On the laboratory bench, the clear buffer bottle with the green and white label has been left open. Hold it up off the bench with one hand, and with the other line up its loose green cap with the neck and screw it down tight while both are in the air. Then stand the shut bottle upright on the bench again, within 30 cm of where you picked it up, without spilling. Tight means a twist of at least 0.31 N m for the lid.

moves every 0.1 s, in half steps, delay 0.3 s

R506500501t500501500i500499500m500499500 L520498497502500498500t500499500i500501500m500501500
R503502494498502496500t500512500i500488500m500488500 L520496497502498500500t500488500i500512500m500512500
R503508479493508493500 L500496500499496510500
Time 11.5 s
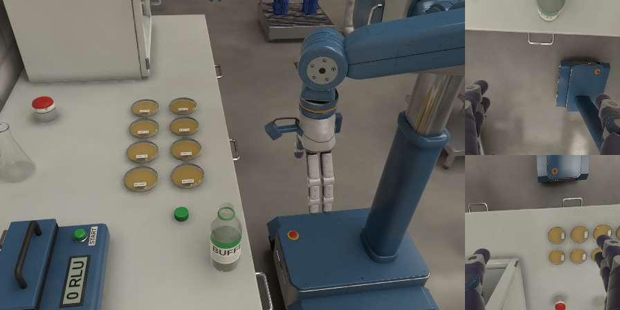C540 R490601551500600500513500401126t500425646i512574647m488574647e571513561 L538632388504600498489502599126t500575645i512426647m488426647e619551381

R503520461488514485500t500511499i500489499m500489499 L480498503494496519500t500489500i500511500m500511500
R503532447483520480500t500507499i500497499m500497499 L465500507491496527500t500493499i500511499m500511499
R503536441481522476500t500505500i500496500m500496500 L455500512490498534500t500494500i500511500m500511500
R502538437481524474500t500498501 L453498514492500535500t500494500i500511500m500511500
R504538435479524475500t500507502i500489501m500489501 L457498514492500535500t500494500i500512500m500512500
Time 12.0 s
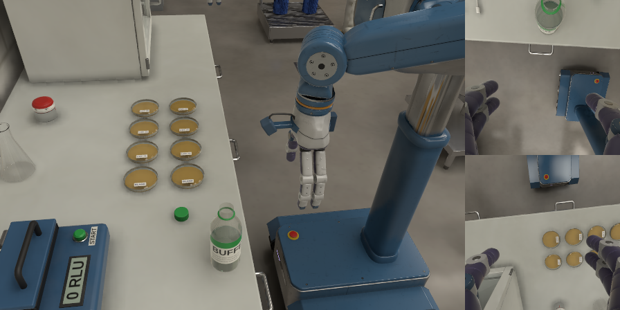C540 R490604545507600494505494400106t500438646i512560647m488560647e568515560 L534631389496600496487504599106t500562646i512439647m488439647e618548382

R506538435479524475500t500501500i500499500m500499500 L459498511493500537500t500493500i500512500m500512500
R506538437479524475500t500510501i500492501m500492501 L459498511495500537500t500492500i500512500m500512500
R506538437479524475500t500498499i500503500m500503500 L459496511497500537500t500491500i500505500m500505500
R506538437479524476500t500498499 L457494512497502537500t500491500i500505500m500505500
R506540435479526475500i500504499m500504499 L455490510499502540500t500491500i500504500m500504500
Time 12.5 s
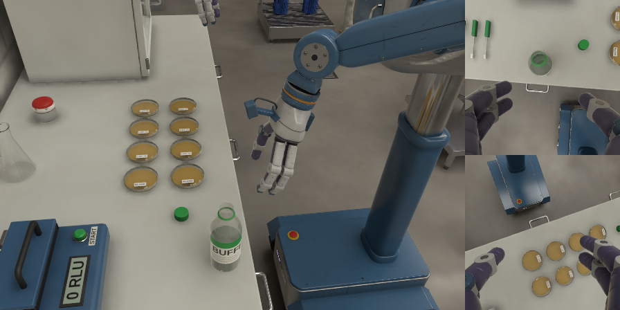C540 R491615526528592472479478405094t500444647i512554647m488554647e553527554 L515631393462592487484507598076t500552646i512458647m488458647e615544384

R506538437479526475500 L458486505501504540500t500491500
R508538434477526475500 L458482499501504540500t500499500i500504500m500504500
R508538436479524476500 L461476495501506538500t500490499i500510499m500510499
R508538436479524476500 L465472494503508538500t500496499i500503499m500503499
R507536441479522476500 L473472493506510533500t500488498i500506499m500506499
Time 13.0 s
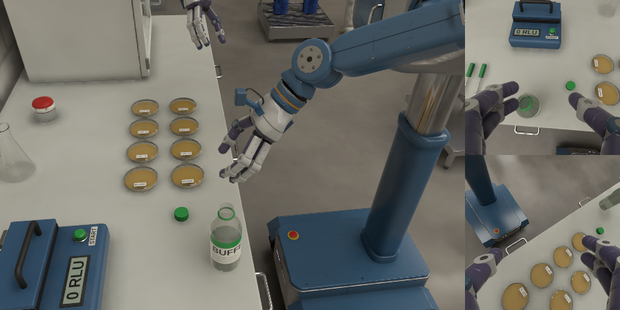C540 R491625511538579452455470416097t500442646i512556647m488556647e545536551 L501628396436576487485504599059t500540646i512464647m488464647e613545384

R507532447481522478500 L483474492506510528500t500502500i500495500m500495500
R509526457486518484500 L495478491505510522500i500495501m500495501
R508516471489512489500 L509482489504508514500
R506506483493508493500 L519484490503504508500
hold
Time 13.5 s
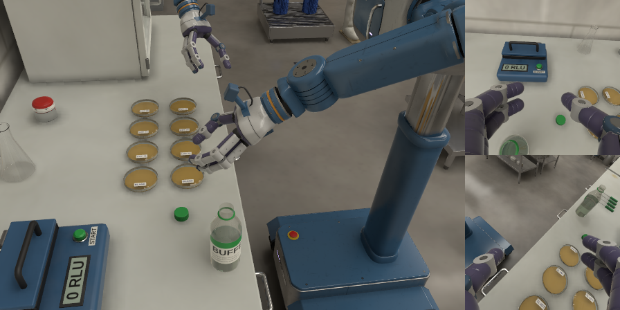C540 R491635494541560431432470433098t500442646i512557647m488557647e537550547 L488624398417555496494497600051t500535645i512467646m488467646e609548383

R506498499
hold
hold
hold
hold
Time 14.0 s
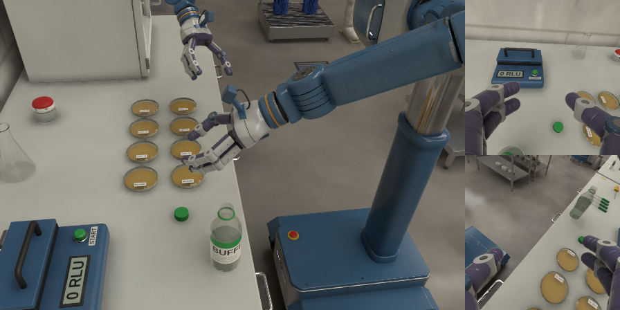C540 R491636492540557428429470436098t500442646i512557647m488557647e537552547 L487623398415553499496495600055t500537645i512465647m488465647e609549383

R508496499
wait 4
R506496501 L525490491500502498500
L521496489501506494500
L519502490502512488500
L517510490504518483500
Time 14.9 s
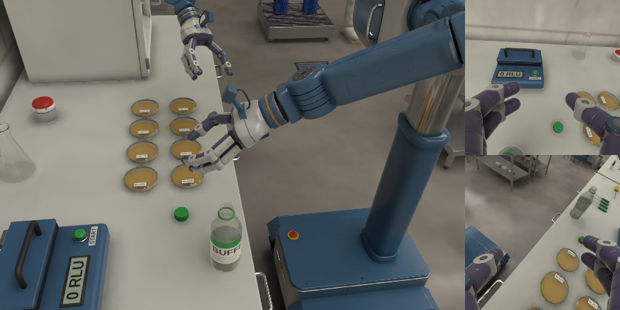C540 R492636492540557428429470436098t500442646i512557647m488557647e537552547 L487623398415553499496495600055t500537645i512465647m488465647e609549383

L514496502509532475500
L525508505505534459500
L542524485491524445500
L555536461482510436500
R508496499 L553526457485496433500
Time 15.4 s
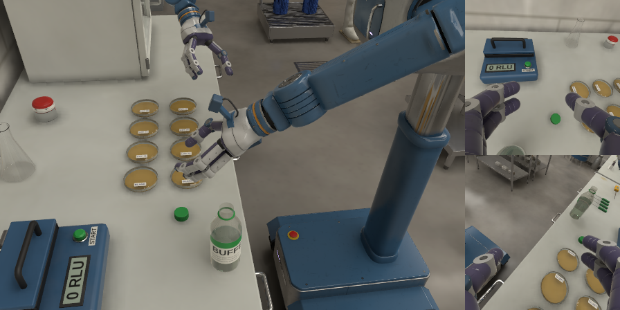C540 R492636492540557428429470436098t500442646i512557647m488557647e537552547 L484628398423562513509491599056t500537645i512464647m488464647e601544388

L548512468490490437500
L543500476488490441500
L542492481485494447500
L536486485486494455500
L531486488488494465500
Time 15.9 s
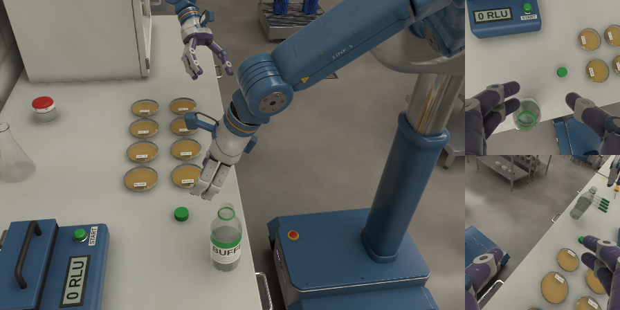C540 R492635492540557428429470436098t500442646i512557647m488557647e537552547 L493635391465593512512491599056t500537645i512464647m488464647e587538399

L525488491491494477500
L517492494495496489500
hold
hold
hold
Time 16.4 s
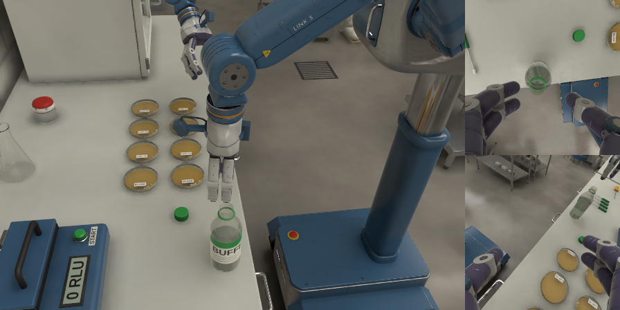C540 R492636492540557428429470436098t500442646i512557647m488557647e537552547 L500633387500600501505499600056t500537645i512464647m488464647e576537408

hold
L510496499
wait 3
L514518496t500495500i500505500m500505500
L517540492
L519562490i500505500m500505500
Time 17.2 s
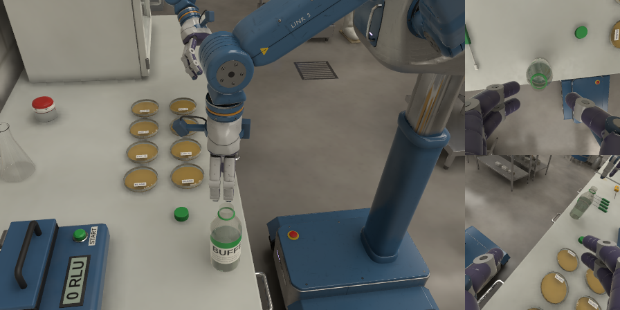C540 R492636492540557428429470436098t500442646i512557647m488557647e537552547 L501633387500600500505500600056t500537645i512464647m488464647e576537409

L517570490t500495500i500505500m500505500
L513560492i500503499m500503499
L510540497t500489498i500509498m500509498
L510518499t500497499i500504499m500504499
Lt500501501i500499501m500499501
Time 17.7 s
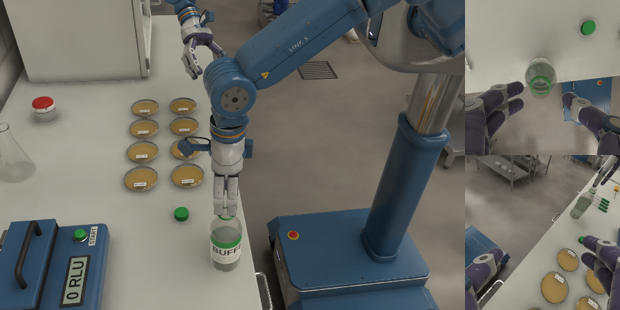C540 R492636492540557428429470436098t500442646i512557647m488557647e537552547 L502644386500600501505499600045t500532645i512470647m488470647e574542406

Lt500504501i500497501m500497501
hold
Rt500502500 Lt500494500i500506500m500506500
Rt500509501i500495501m500495501 Lt500488500i500512500m500512500
Rt500503500i500496500m500496500 Li500512500m500512500
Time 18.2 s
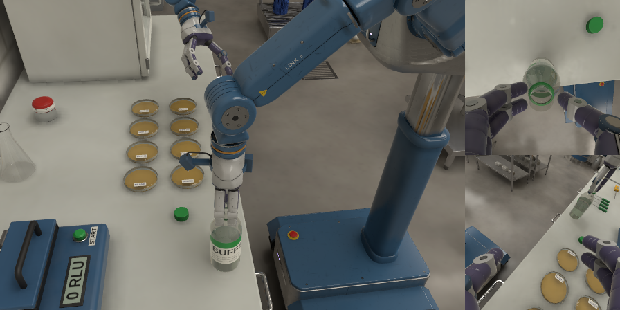C540 R492636492540557428429470436098t500442646i512557647m488557647e537552547 L503650386500600500505500600038t500528645i512473647m488473647e572544406

Rt500509501i500493501m500493501 Lt500497499i500503499m500503499
Rt500517499i500486500m500486500 Lt500490496i500507497m500507497
Rt500501500i500498500m500498500 Lt500481492i500514494m500513495
Rt500493499i500504499m500504499 Lt500477490i500518493m500516494
Li500518493
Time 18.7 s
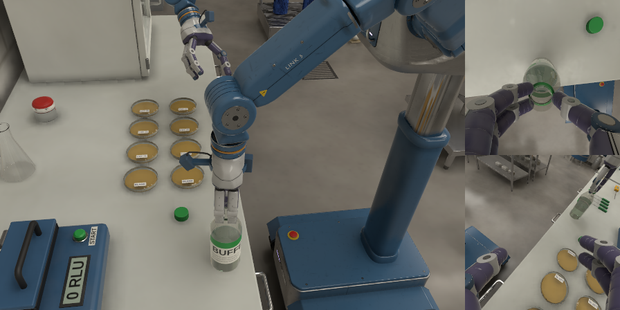C540 R492636492540557428429470436088t500448646i512552647m488552647e537552547 L503650386500600500505500600022t500520646i512481647m488482647e572544406

R506498497498500500500 L510492499t500478490i500520493m500516494
R506506485496504497500 L508484501t500479490
R508516469491508491500 L507472505
R510528448486516484500 L504458518i500520492
R510536432481520478500 L502448532
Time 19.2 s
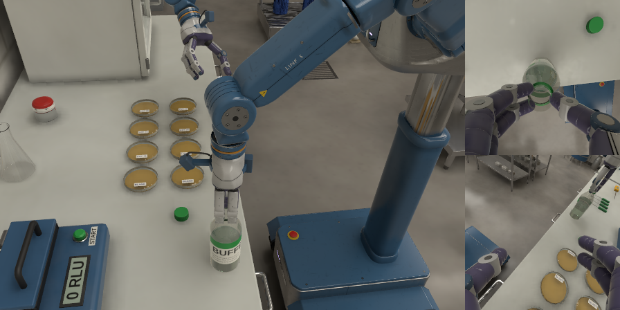C540 R492636492540557428429470436089t500447646i512552646m488552646e537552547 L503650386500600500505500600018t500517645i512481646m488484646e572544406

R509542426481524476500 L499456557
R511542426481524476500 L496470577
R510542424479524476500 L493484590
R510542424479524476500 L492492594
R513540426479524476500 L492496592
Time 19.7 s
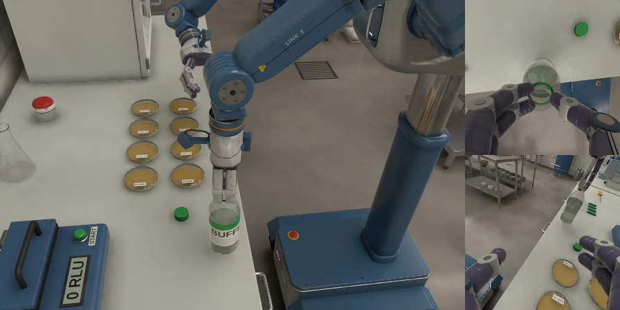C540 R492643478538542418417475449090t500446645i512553646m488553646e534563542 L501642393500600500505500600017t500517645i512482646m488484646e573538410

R515538426481524476500 L492496592
R520536421481524476500 L492496594
R520528421481524476500 L494496592
R521520425483522480500 L494496581
R521512431486518484500 L497496569
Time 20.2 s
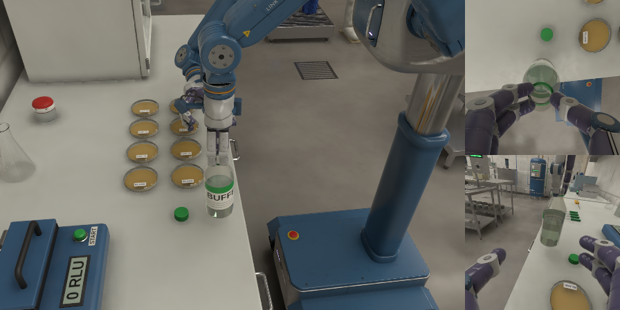C540 R492655456525519405404489473090t500446645i512553646m488553646e535586532 L497640419501600499505501600017t500517645i512482646m488484646e566531432

R520504451491510491500 L498496547
R518500469 L500496528
R516494486 L502496514
hold
L504496501
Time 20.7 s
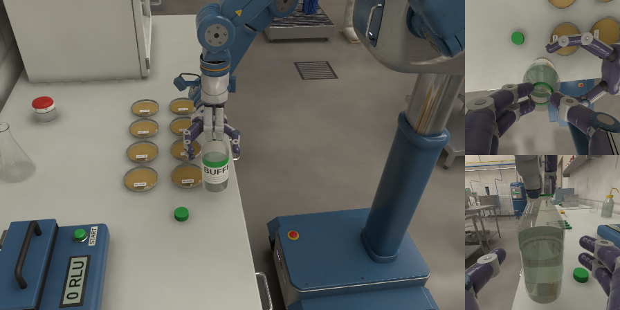C540 R494661440514505401401500486090t500446645i512553646m488553646e538596527 L495640435501600499504501600017t500517645i512482646m488484646e564530445

hold
Rt500509500i500493500m500493500
Rt500515500i500487500m500487500
Ri500487500m500487500
Rt500507500i500488500m500488500
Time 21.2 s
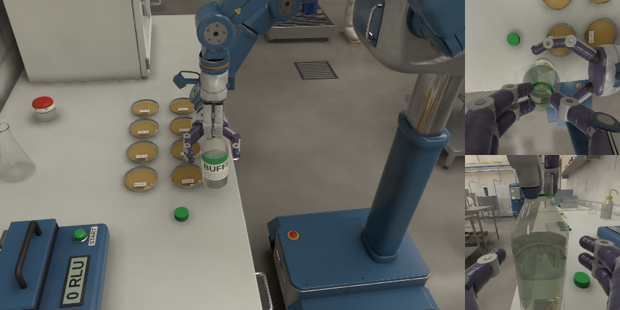C540 R494660438513505401401499487090t500446645i512553646m488553646e539597526 L495640437500600500504500600017t500517645i512482646m488484646e564530446

Rt500498500i500488500m500488500
Rt500493500i500498500m500498500
Rt500507499i500490499m500490499
Rt500520497i500484497m500485497
Rt500527495i500479496m500480496
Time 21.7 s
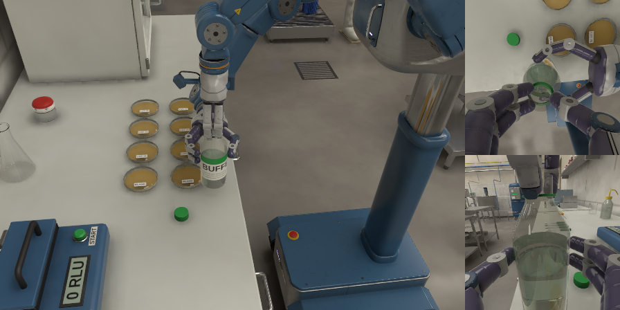C540 R494660438513505401401499487061t500458646i512536647m488535646e539597526 L495640437500600500504500600017t500517645i512482646m488484646e564530446

hold
Rt500527494i500478495m500479495
hold
hold
R517496504 Lt500489496i500511497m500508498
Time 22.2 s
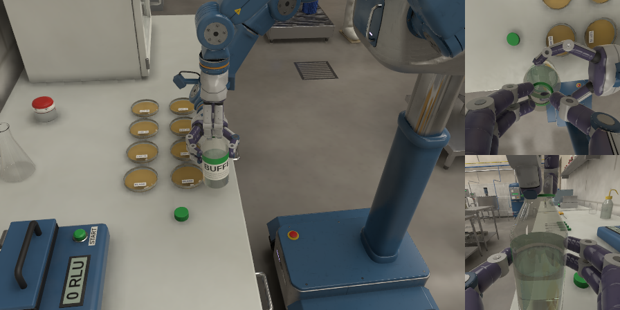C540 R494660438513505401401499487057t500459645i512533646m488532646e539597526 L495640437501600500504500600017t500517645i512482646m488484646e564530446

L504492501t500499500i500501500m500501500
L504486501t500502500i500498500m500498500
L504478499t500504500i500496500m500496500
L499466496500498502500t500510499i500490499m500489499
L495460489500492502500t500521499i500482499m500479499
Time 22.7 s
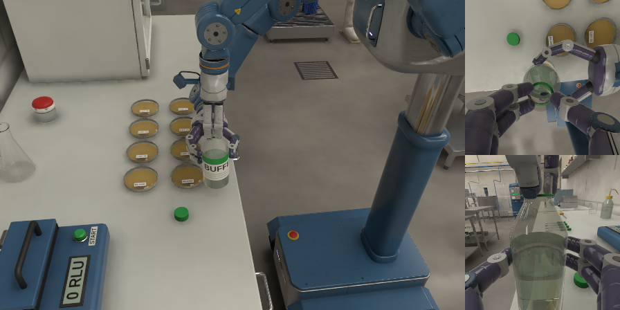C540 R494660438513505401401499487056t500459645i512533646m488532646e539598526 L495640437501600500504500600019t500518645i512481647m488483646e564530446

L483466474500478500500t500516500i500486499m500483500
L469476462498466500500i500491500m500490501
L462488454498460500500t500502501
L462498452500460500500
L464508452500460500500
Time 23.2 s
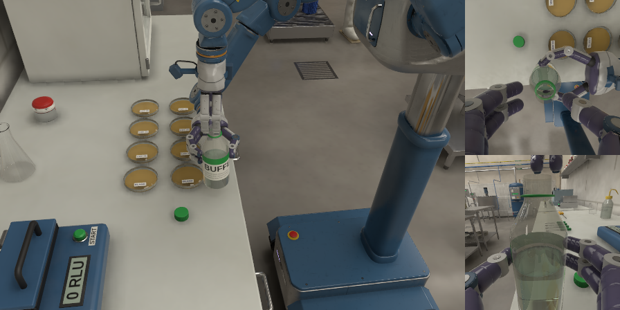C540 R494660438513505401401499487056t500459645i512533646m488532646e539598526 L493633434500600500497500600053t500536645i512466646m488466646e565528444

L466518454498458500500
L473532463498458500500
L482548472498458500500
L492558483498460500500
L499562490498460500500
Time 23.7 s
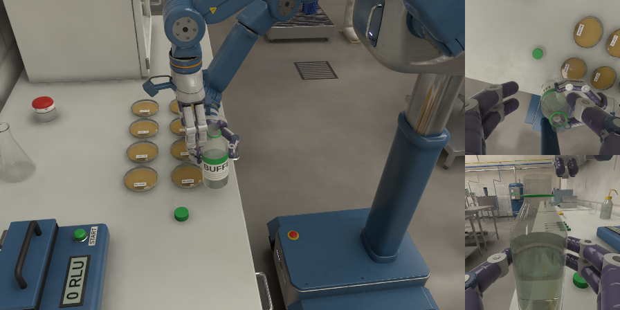C540 R494660438513505401401499487056t500459645i512533646m488532646e539598526 L481633422500600500462500593058t500538646i512463647m488463647e559538436

L505564493498460500500
L508564497498458500500
L510564499500458500500
L512568500500458500500
L514568500498460500500
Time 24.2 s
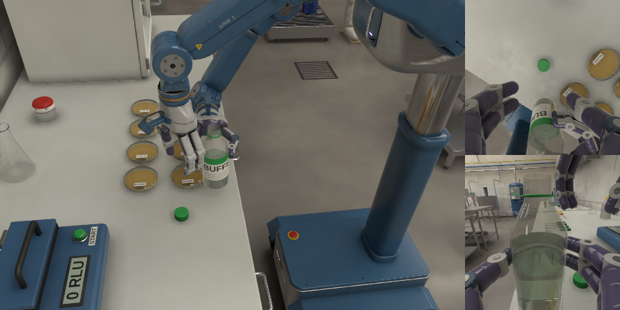C540 R494660438513505401401499487056t500459645i512533646m488532646e539598526 L477649418502600500432501573058t500538646i512463647m488463647e552550434

L516570502498460498500
L516564502500462498500
L519558504500466498500
L521544503500476498500
L523530503500484498500
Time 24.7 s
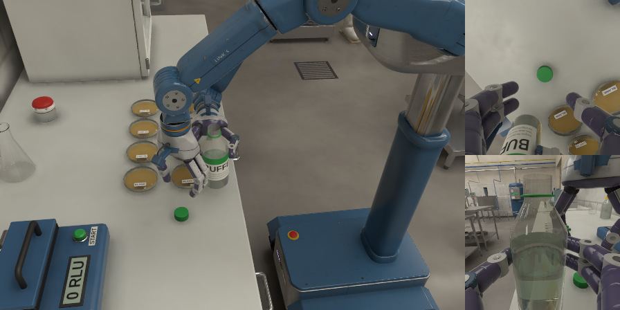C540 R494660438513505401401499487056t500459645i512533646m488532646e539598526 L477665417502600499410502543058t500538646i512463647m488463647e548561433

R519496506 L525518505
hold
hold
hold
L527508505501500494500
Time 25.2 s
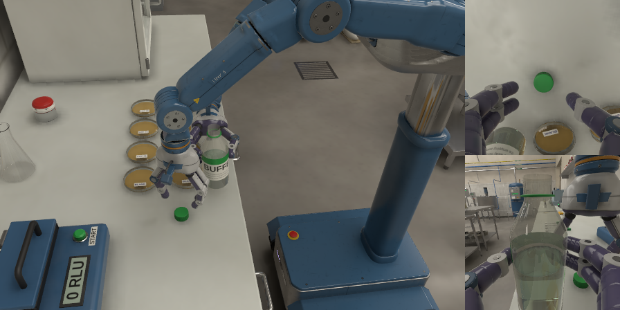C540 R494660438513505401401499487056t500459645i512533646m488532646e539598526 L476674417501600499403501525058t500538646i512463647m488463647e546568433

hold
L529518504t500495500i500505500m500505500
L531534506
L533552506t500495500i500505500m500505500
L535566506503498494500t500499500i500501500m500501500
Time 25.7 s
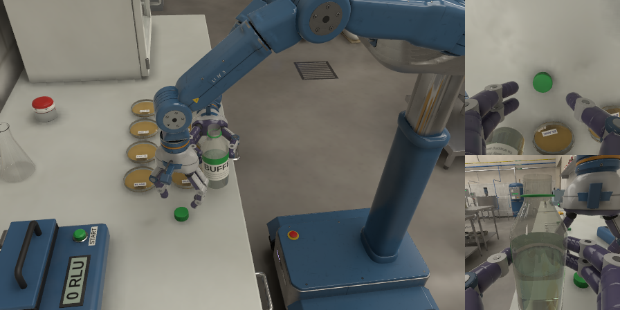C540 R494661438513505401401499487056t500459645i512533646m488532646e539598526 L476674417501600499403501525058t500538646i512463647m488463647e546569433

L535566506t500492498i500505499m500506499
L535552508t500499500i500501500m500501500
L537534509t500493499i500506499m500506499
L539520509501500494500t500502500i500501500m500500501
Lt500502500m500499500
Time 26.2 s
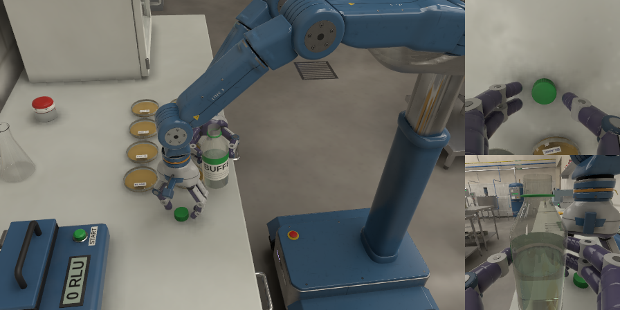C540 R494660438513505401401499487056t500459645i512533646m488532646e539598526 L476686416502600500403501524044t500530645i512469646m488469647e545579433

Lm500498500
hold
hold
Lt500495500i500505500m500506500
Lt500489500i500511500m500512500
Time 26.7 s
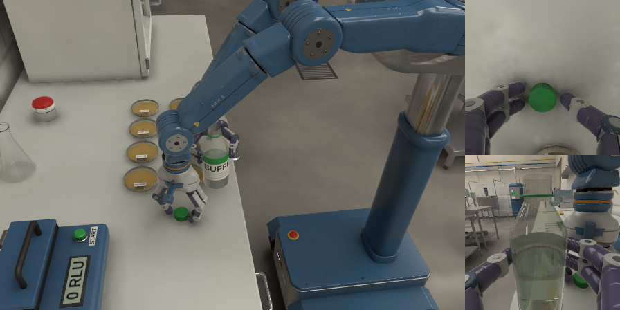C540 R494660438513505401401499487056t500459645i512533646m488532646e539598526 L476687416501600500403501524043t500531645i512471646m488470647e544580433

Lt500489500i500511500m500512500
Lt500495500i500503500m500503500
Lt500498499i500501499m500502499
Lt500495498i500503499m500504498
Lt500493498i500505499m500506498
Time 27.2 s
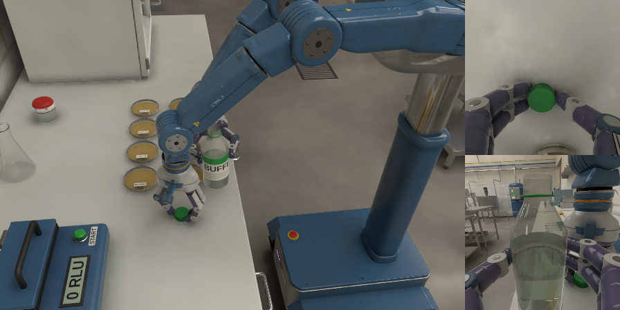C540 R494660438513505401401499487056t500459645i512533646m488532646e539598526 L476687416501600500403500524027t500523645i512479646m488478647e544580433

Li500505499
L541512509t500492498i500506499m500507499
L539496509
L537476509m500508498
L535446508501502494500
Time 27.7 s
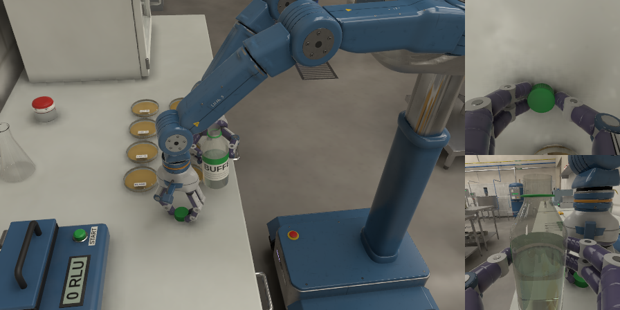C540 R494660438513505401401499487056t500459645i512533646m488532646e539598526 L476687416501600500403500524026t500522645i512479646m488478646e544580433

L533422508501504494500
L531402508501506494500
L533398508501506494500
L533398508501506494500
L529396508
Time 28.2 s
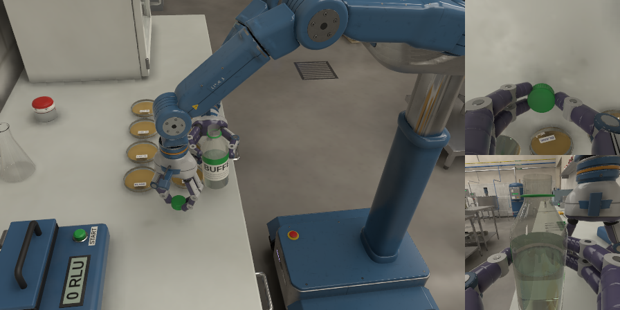C540 R494661438513505401401499487056t500459645i512533646m488532646e539598526 L474671416499600500403499526026t500522645i512480646m488479647e547565433

L532394514501504494500
L538398525499506496500
L554416547499506496500
L571442566501506496500
L576468573
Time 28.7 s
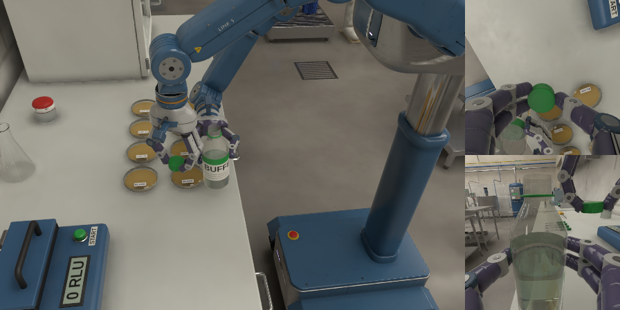C540 R494661438513505401401499487056t500459645i512533646m488532646e539598526 L475645417499600500405499530026t500522645i512480646m488479647e553549433

L569486570500504498500
L551498552500504498500
L533500534
L518500516
hold
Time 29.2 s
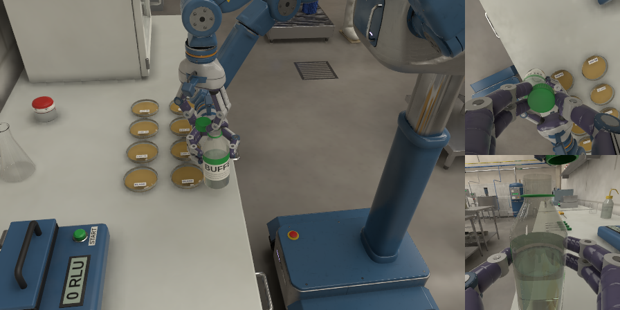C540 R495661438513505401401499487056t500459645i512533646m488532646e539598526 L490631432500600499406500534026t500522645i512480646m488479647e565529443

hold
hold
hold
hold
L504506501
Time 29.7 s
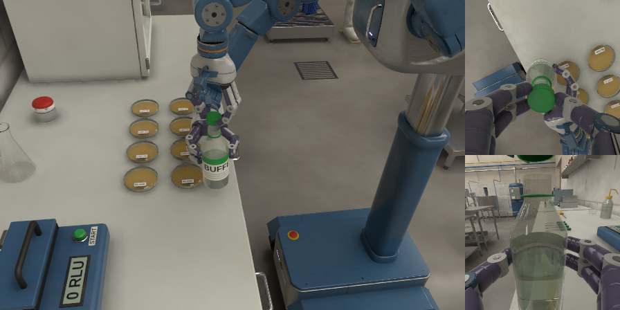C540 R494661438513505401401499487056t500459645i512533646m488532646e539598526 L494632436500600500406501535026t500522645i512480646m488479647e567527446

L506514503
L506518503
L506518501
L504518501
L504514501500500502500
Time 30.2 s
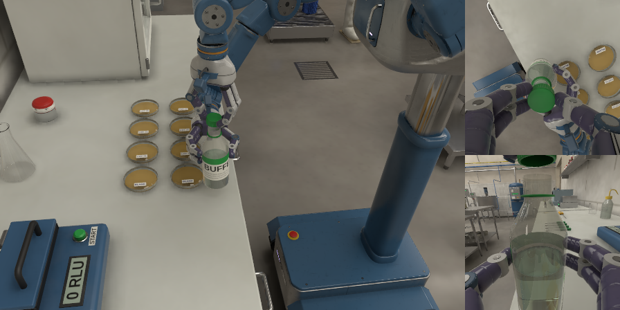C540 R494660438513505401401499487056t500459645i512533646m488532646e539598526 L494633436500600500406500535026t500522645i512480646m488479647e566527446

L504512501
L506510499
hold
hold
hold
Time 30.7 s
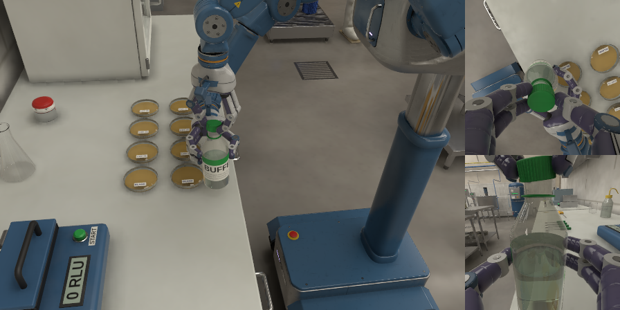C540 R494661438513505401401500487056t500459645i512533646m488532646e539598526 L494637437500600500406500535025t500522645i512480646m488479647e565529446

L504488501
L504474501
L504470501
L506474501
L506482501
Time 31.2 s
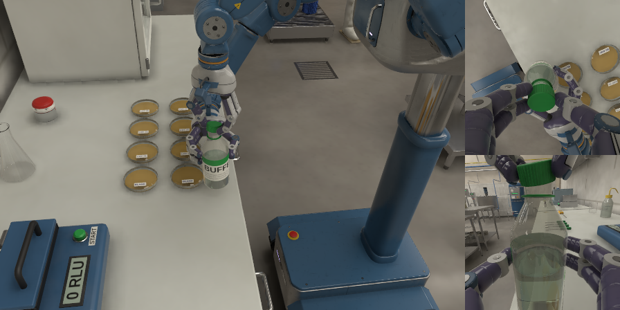C540 R494661438513505401401500487056t500459645i512533646m488532646e539598526 L494637436500600500406500535025t500522645i512480646m488479647e565529446

hold
hold
hold
L504500498509500495500
L503502496519500492500
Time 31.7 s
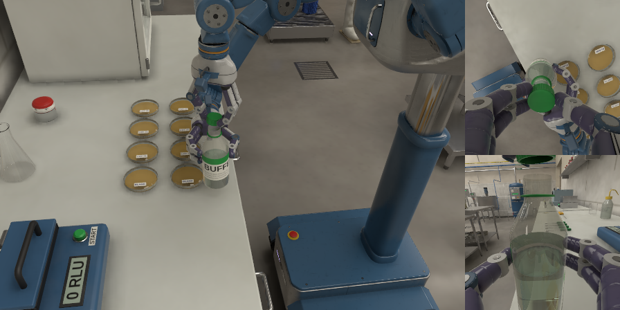C540 R494660438513505401401499487056t500459645i512533646m488532646e539598526 L494632437500600500406500535026t500522645i512480646m488479647e567527446

L503506496515500492500
L504510498508500497500
L506514501
L506514503
L506512503
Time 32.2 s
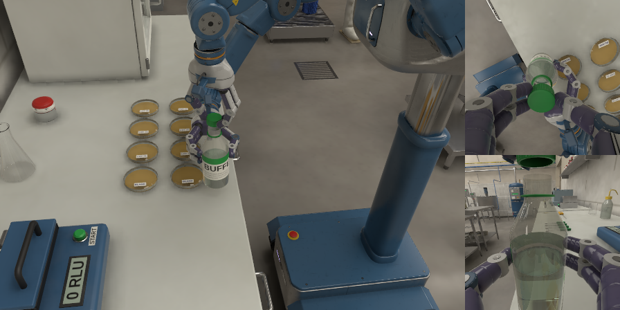C540 R494660438513505401401499487056t500459645i512533646m488532646e539598526 L494633436504600509406501535026t500522645i512480646m488479647e565529441

L504512501
L504510499
L504508499
hold
L506498501
